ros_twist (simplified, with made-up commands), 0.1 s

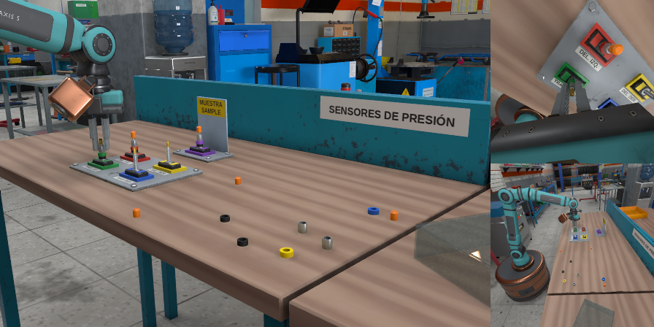R 663 299 58, 0 0 -100, 96 -27 0, 13. Camera 543 -873 296, 36 90 -25, 92 -38 -2

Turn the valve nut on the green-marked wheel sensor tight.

twist: {linear: {x: 0.000, y: 0.000, z: 0.000}, angular: {x: -0.01, y: 0.02, z: -0.02}}
gripper: {position: 0.027}
